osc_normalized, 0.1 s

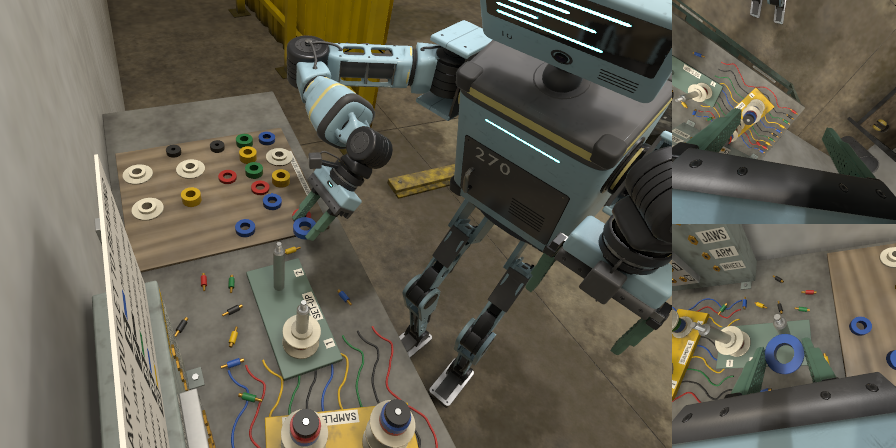R 520 -220 1012, 63 -15 -77, -23 -97 0, 48. L 506 268 1259, 0 0 -100, 0 100 0, 110. Base. Camera 985 259 1755, -51 -44 -74, -72 69 9

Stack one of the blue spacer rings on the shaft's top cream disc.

[0.078, 0.090, 0.020, 0.008, -0.004, 0.107, 0.30, 0.000, 0.000, 0.000, 0.000, 0.000, 0.000, -1.00, 0.000, 0.000, 0.000]
